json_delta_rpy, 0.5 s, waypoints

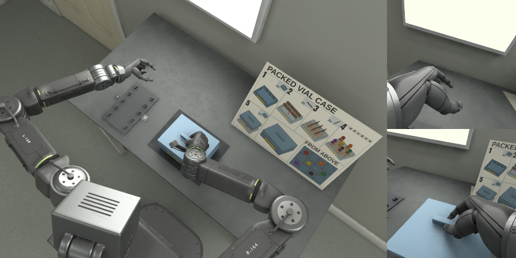R 436 96 98, -2 51 -86, 100 -7 -6, 2, tips 13 28 104, 14 49 105, 6 36 54, -8 34 49, -18 33 45. L 541 363 141, 41 -71 -57, -87 -50 0, 22, tips 13 -15 104, 12 -64 105, 5 -36 62, -8 -34 56, -18 -33 50. Base. Camera 170 -133 1093, 29 23 -93, 62 -78 0

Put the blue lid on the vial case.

{"right": {"position": {"x": -3.1, "y": -2.5, "z": -12.0}, "rotation": {"roll": 2.4, "pitch": -3.1, "yaw": -0.1}, "grip": 0.00, "thumb": {"thumb_x": 1.4, "thumb_y": 14.9, "thumb_z": -5.6}, "index": {"index_x": 1.2, "index_y": -15.7, "index_z": -6.2}, "middle": {"middle_x": 0.0, "middle_y": 0.0, "middle_z": -0.1}, "ring": {"ring_x": -0.1, "ring_y": 0.2, "ring_z": 0.6}, "little": {"little_x": 0.3, "little_y": 0.0, "little_z": -0.1}}, "left": {"position": {"x": 0.1, "y": 0.0, "z": 0.3}, "rotation": {"roll": -0.1, "pitch": -0.1, "yaw": -0.7}, "thumb": {"thumb_x": -0.1, "thumb_y": 0.0, "thumb_z": 0.0}, "index": {"index_x": 0.0, "index_y": 0.7, "index_z": 0.0}, "middle": {"middle_x": 0.0, "middle_y": -0.4, "middle_z": -0.2}, "ring": {"ring_x": 0.0, "ring_y": 0.0, "ring_z": 0.1}, "little": {"little_x": 0.1, "little_y": 0.0, "little_z": 0.0}}, "base": {"forward": 0.6, "left": -0.5, "turn_left": 0.0}}
